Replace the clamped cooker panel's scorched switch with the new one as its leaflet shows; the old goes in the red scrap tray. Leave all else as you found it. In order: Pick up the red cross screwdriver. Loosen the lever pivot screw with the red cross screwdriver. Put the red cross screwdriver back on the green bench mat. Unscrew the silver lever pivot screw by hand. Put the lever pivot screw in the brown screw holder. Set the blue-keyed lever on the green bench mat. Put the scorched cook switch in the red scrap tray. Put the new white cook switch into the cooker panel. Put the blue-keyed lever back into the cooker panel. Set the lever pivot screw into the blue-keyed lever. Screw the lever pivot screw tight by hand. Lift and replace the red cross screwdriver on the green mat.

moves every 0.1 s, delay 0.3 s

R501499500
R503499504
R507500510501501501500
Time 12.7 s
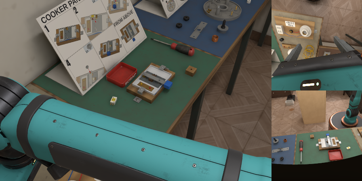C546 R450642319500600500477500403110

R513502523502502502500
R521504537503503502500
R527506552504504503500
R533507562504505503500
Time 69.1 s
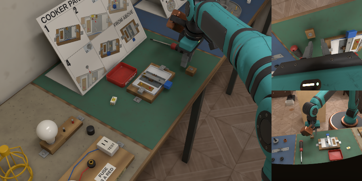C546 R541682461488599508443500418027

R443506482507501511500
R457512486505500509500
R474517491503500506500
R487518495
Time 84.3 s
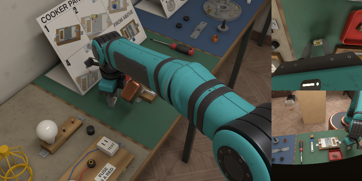C546 R480696427500600500530500595036

R502472500500465501500
R505470502500455500500
R510474506500448500500
R516480510501445500500
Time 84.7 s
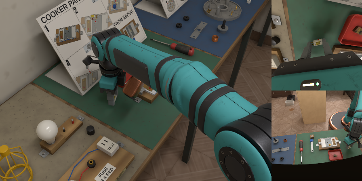C546 R480691427500600500514500599036

R523488514501444500500
R527492517501443500500
R530495519501443500500
R531496520500443500500
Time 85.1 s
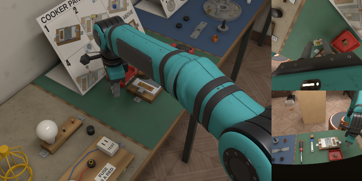C546 R483683429500600499455500590036

R531497520500443500500
R531497520501443500500
R531497519501443500500
R531496519501443500500
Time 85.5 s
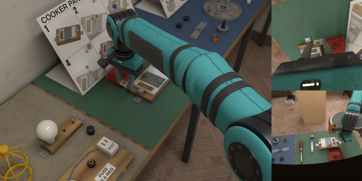C546 R493682436500600499410500543036

R531496520500443500500
R531497520500444500500
R529500518500449500500
R525503515501455500500
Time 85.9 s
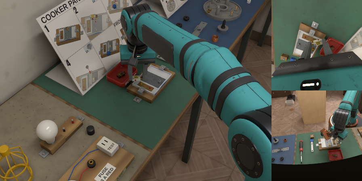C546 R503681442500600500403500477036

R518507511501467500500
R512510507500478500500
R507511503500488500500
R503509501
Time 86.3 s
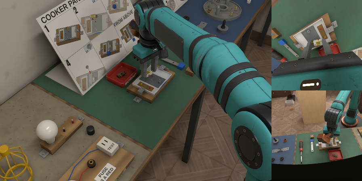C546 R512682449500600500431500427036

R502505499
hold
hold
hold
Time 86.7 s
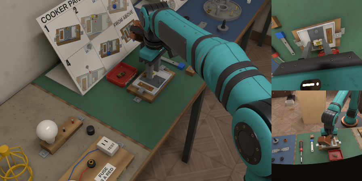C546 R514686450500600500443500418036

hold
R500499499
R500501499
R500503500
R500505500
R500505499
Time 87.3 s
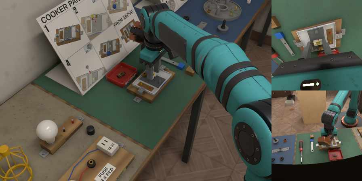C546 R515686450500600500443500418036

R501504499
R501504499
R501504499
R500504499
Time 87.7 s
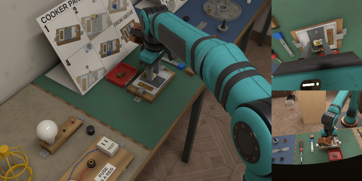C546 R514688450500600500443500418036

hold
hold
R500500499500499500511
R500499499
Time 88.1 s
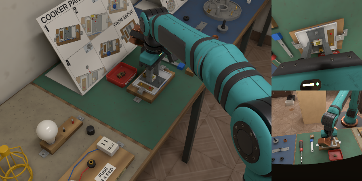C546 R514690450500600500443500418036

R501498499
hold
hold
hold
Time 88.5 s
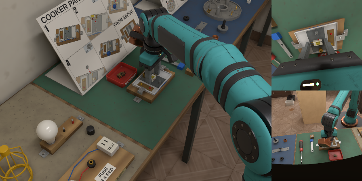C546 R514690450500600500443500418047

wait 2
R500493499
R501488501500500501500
R503481509502500503500
R506478520504500506492
R511481537507501511500
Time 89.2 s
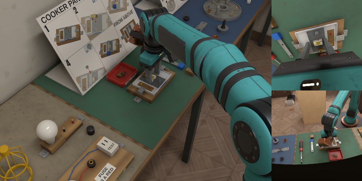C546 R514689450500600500443500418047

R514486553510500515493
R517494565512500518500
R518501569513500519500
R517510560512501517500
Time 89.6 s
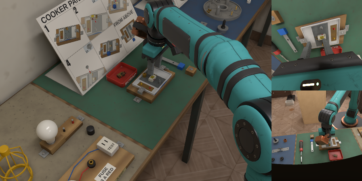C546 R516683458492600505443500418032

R513515546510501513500
R508517527
R504515513504500504497
R502510504
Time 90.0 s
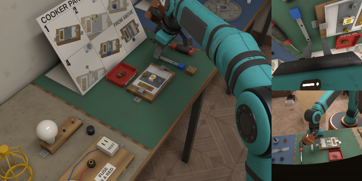C546 R522684478474595517443499418032

hold
hold
hold
hold
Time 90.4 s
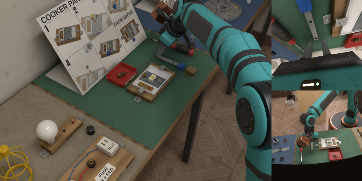C546 R524689485468592522443500418029

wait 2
R501502499
R501507499
R501512499
R501514499
R501512498
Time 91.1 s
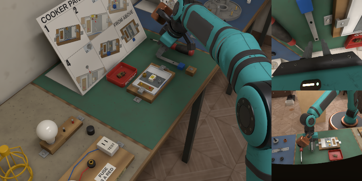C546 R524690485468592522443500418029

R501508499
R501504499
hold
hold
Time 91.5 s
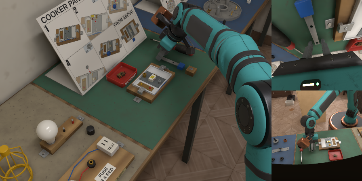C546 R524695485468592522443500418029

hold
R500499499500500500471
hold
hold
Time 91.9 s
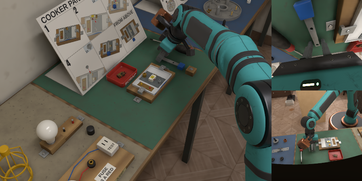C546 R524696485468592522443500418029

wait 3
R501494499
R501488498
R500476496
R497466491
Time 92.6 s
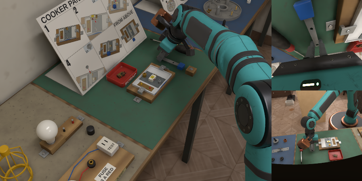C546 R524696485468592522443500418015

R491462480
R485464467
R478475451
R473485440
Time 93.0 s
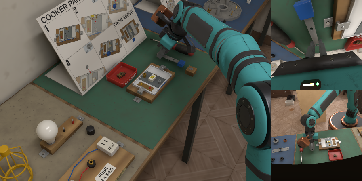C546 R523690484468592522443500418015

R472495437
R474501442
R480507455
R486510468
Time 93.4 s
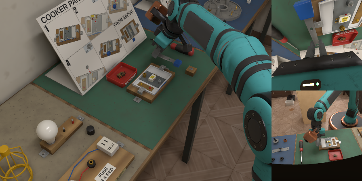C546 R515681468468592523443500418015

R493511482
R497509491
hold
hold
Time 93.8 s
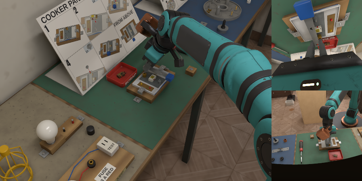C546 R509684454468592523443500418015

hold
hold
R501500499
R501502499
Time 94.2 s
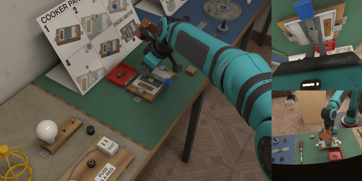C546 R508686452468592522443500418015

R501504499
R501505499
R501505499
R501505499
R501503499
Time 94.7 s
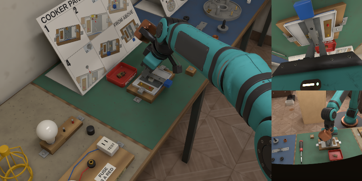C546 R508687452468592522443500418015

hold
R500501499
hold
hold
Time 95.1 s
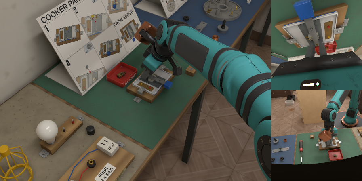C546 R508689452468592522443500418015

R500500499500500500512
R500499499
hold
R501496499
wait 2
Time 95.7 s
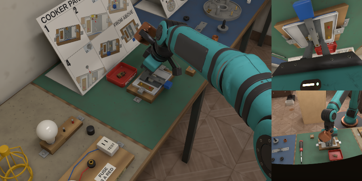C546 R508689452468592522443500418027

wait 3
R501494499
R502489499
R509482501499500498500
R519479504497500496497
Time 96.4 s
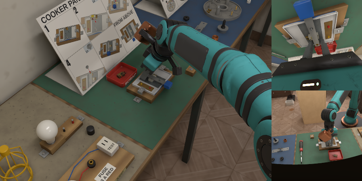C546 R508688452468592522443500418027

R535480509495500492500
R551484514492500489500
R565491518490500486500
R573497520489500484497
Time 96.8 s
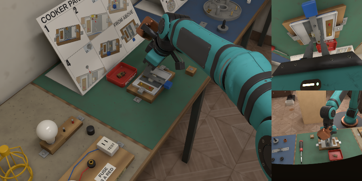C546 R513683454472594520443500418024

R574502520489500484500
R569506518490500484500
R554511514492500487500
R539516510494500491500
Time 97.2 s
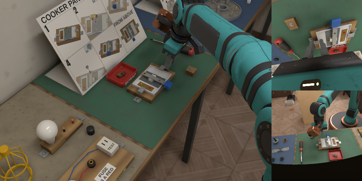C546 R532681459485598510443500418021

R522516505497500495500
R511514502499500497500
R504508500
R501503499
